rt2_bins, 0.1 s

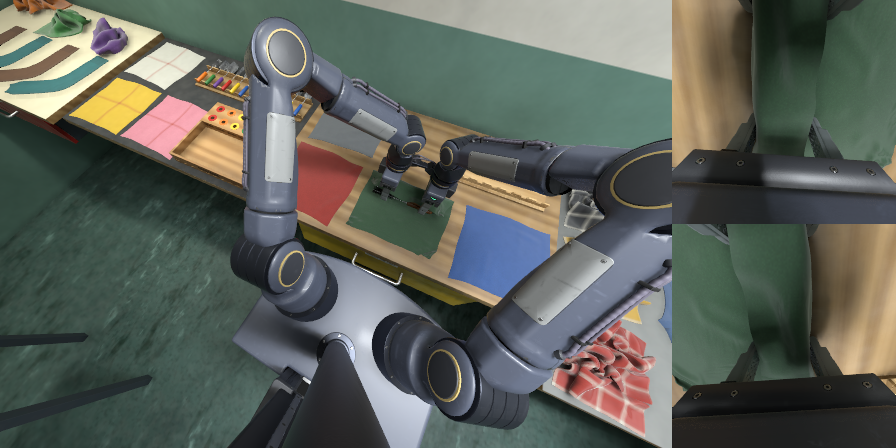R 468 -38 835, -1 0 -100, 100 6 -1, 60. L 456 83 836, 0 0 -100, -100 -6 0, 60. Base. Head 30 66. Camera 25 30 1464, 35 20 -92, 50 -87 0

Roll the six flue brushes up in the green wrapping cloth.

0 128 128 128 128 128 128 128 128 128 128 128 128 128 127 128 128 128 128 128
